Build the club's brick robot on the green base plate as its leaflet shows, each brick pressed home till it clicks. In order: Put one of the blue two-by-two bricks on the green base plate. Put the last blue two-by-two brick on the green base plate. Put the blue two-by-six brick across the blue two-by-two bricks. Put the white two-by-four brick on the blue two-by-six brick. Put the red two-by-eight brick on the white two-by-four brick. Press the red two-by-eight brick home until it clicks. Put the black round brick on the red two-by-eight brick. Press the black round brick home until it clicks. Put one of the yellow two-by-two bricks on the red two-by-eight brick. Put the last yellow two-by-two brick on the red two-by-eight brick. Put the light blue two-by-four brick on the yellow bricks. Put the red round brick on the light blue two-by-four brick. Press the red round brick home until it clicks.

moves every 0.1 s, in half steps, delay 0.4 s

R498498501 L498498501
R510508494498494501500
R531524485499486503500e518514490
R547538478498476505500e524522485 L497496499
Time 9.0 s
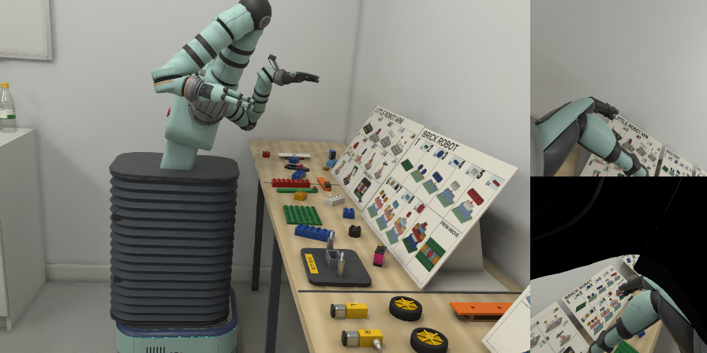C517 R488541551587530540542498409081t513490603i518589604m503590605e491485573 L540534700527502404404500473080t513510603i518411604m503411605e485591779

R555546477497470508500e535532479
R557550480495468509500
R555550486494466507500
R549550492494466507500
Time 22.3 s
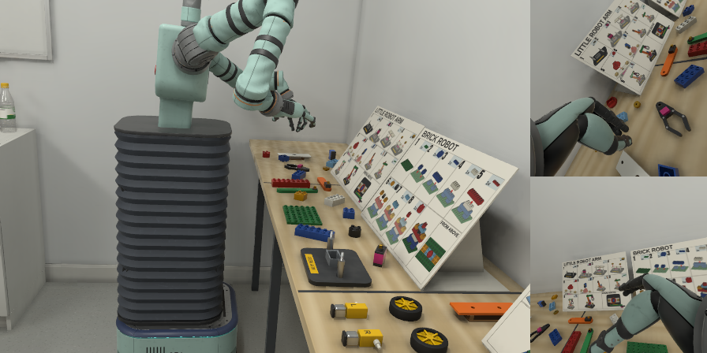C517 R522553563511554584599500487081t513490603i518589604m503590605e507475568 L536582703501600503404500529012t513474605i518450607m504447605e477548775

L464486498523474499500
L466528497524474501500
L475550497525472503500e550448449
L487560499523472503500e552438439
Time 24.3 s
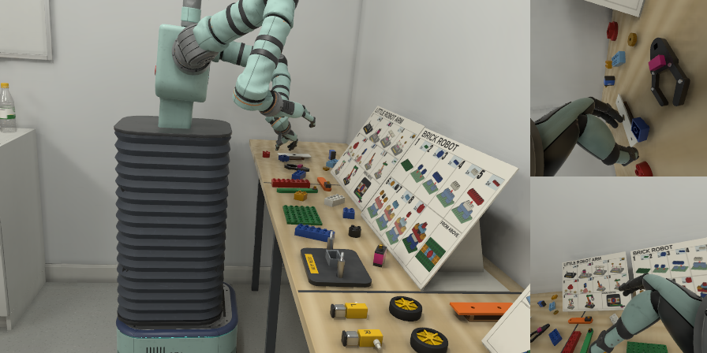C517 R522553563511554584599500487081t513490603i518589604m503590605e507475568 L525604703471577557411500454044t513489604i518432606m504432605e512524726

L499530518
L496520506
L494512502
L497506503
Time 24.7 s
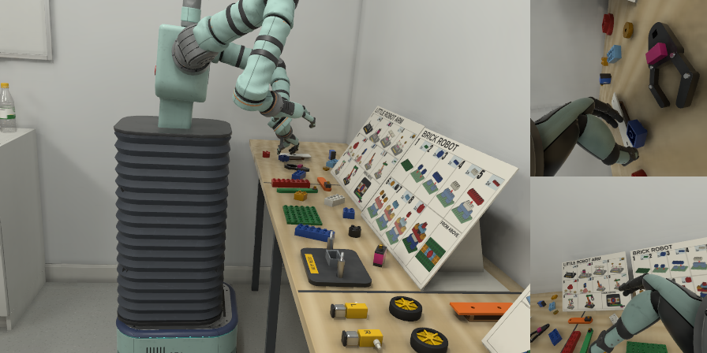C517 R522553562511554584599500487081t513490603i518589604m503590605e507475568 L528610708469577557412500453044t513489604i518432606m504432605e511528730

hold
hold
hold
Lt500494500i500505500m500505500
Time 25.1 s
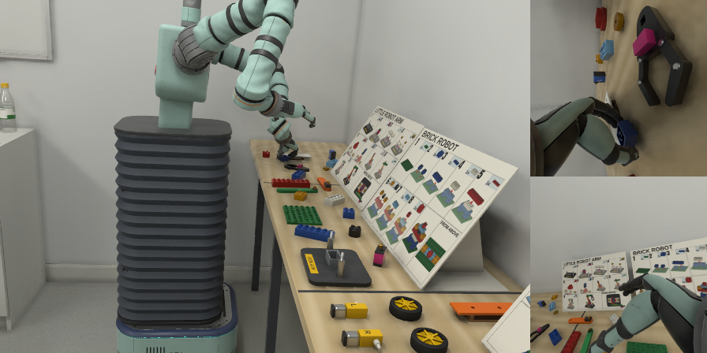C517 R522553562511554584599500487081t513490603i518589604m503590605e507475568 L527615710470577557412500453044t513489604i518432606m503432605e510533731

hold
Lt500494500i500505500m500505500
Lt500495500i500506500m500505500
Lt500496500i500506500m500505500
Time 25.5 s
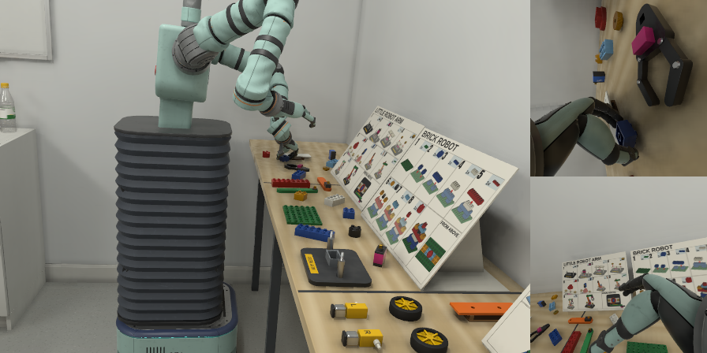C517 R522553563511554584599500487081t513490603i518589604m503590605e507475568 L527615710470577556412500453044t513489604i518432606m504432605e509533731

Lt500496500i500506500m500505500
Lt500501500i500501500m500505500
Lt500497499i500503499m500501499
Lt501492498i500505498m500501499
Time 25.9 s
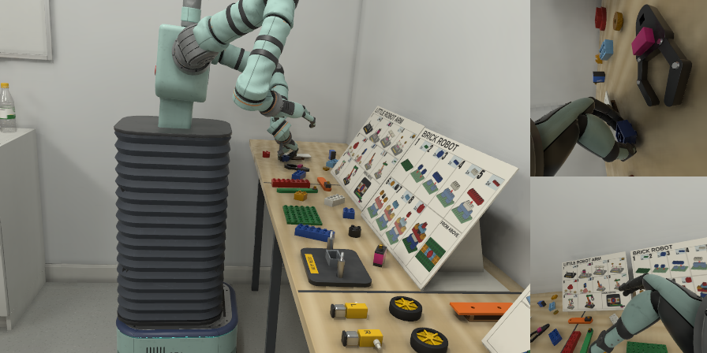C517 R522553562511554584599500487081t513490603i518589604m503590605e507475568 L527615710470577557412500453031t513483605i518439606m504439605e509533731

Lt501488498i500507498m500501499
hold
Lm500503499
hold
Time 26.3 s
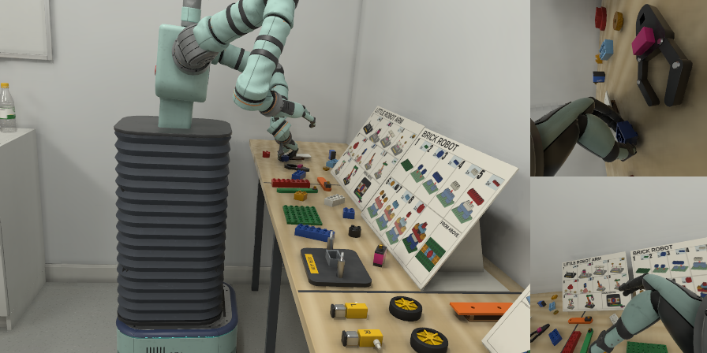C517 R522553563511554584599500487081t513490603i518589604m503590605e507475568 L527615710470577557412500453029t513483605i518442605m504442605e509533731

hold
L496488502
L496478502
L498472501502502499500
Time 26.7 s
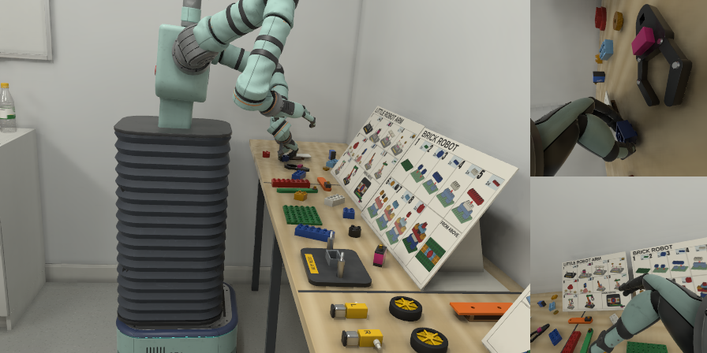C517 R522553562511554584599500487081t513490603i518589604m503590605e507475568 L527615710470577557412500453027t513481604i518442605m504441605e509533731

L498474501500502500500
L503482501485500495500e496494532
L506490500471502488500
L507494501468502485500
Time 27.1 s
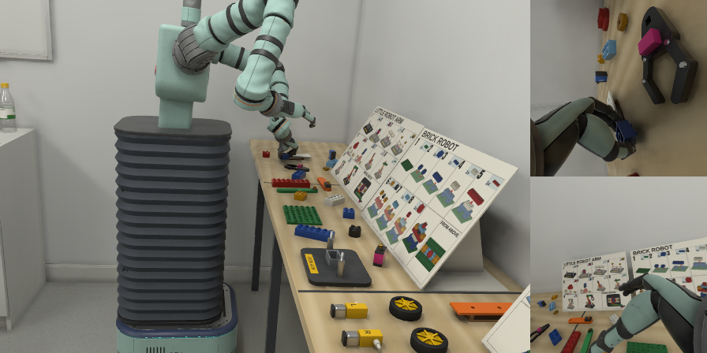C517 R522553563511554584599500487081t513490603i518589604m503590605e507475568 L527612710470577557411500454027t513482604i518442605m503441605e510531732

L507496501466502486500
L506496500465502484500
L506496500465502484500
L506496500466504486500
